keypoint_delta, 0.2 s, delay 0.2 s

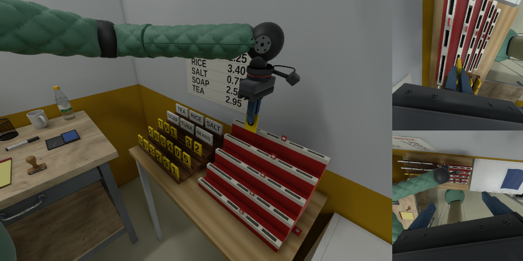R 212 -203 404, 0 100 0, 86 0 -51, 110. L 165 256 479, -1 100 0, -75 -1 -66, 7. Camera 474, -1 53 85, 100 3 0

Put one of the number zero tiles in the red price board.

R500500500 L584485440507501504496501495
